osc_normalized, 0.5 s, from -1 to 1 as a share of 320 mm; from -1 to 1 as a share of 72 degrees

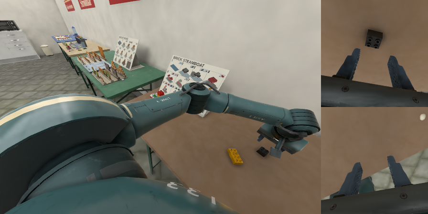R 321 -365 883, 0 0 -100, -30 -95 0, 48. L 600 -69 837, 39 -8 -92, 20 98 0, 53. Base. Head 47 40. Camera 87 62 1257, 52 56 -64, 74 -68 0

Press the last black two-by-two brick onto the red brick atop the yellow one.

[0.000, 0.000, 0.000, 0.000, 0.000, 0.000, 0.13, 0.003, -0.017, -0.061, 0.000, 0.000, 0.000, 0.04, 0.000, 0.000, 0.000, 0.000, 0.000]
